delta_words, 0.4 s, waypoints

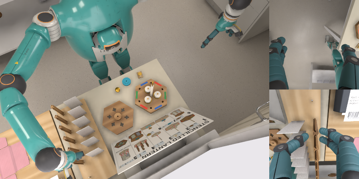R -282 857 18, 0 100 0, -88 0 -48, 24, tips 0 -21 145, 12 20 146, -12 20 146. L 362 778 555, 0 100 0, -88 0 -47, 126, tips 0 75 145, 12 -74 147, -12 -74 147. Base. Camera 1885, -3 93 36, 100 3 0

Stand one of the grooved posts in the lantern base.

R left 1 down 28 near 1 close 5t500503500i500498500m500497500 L right 0 B500500500
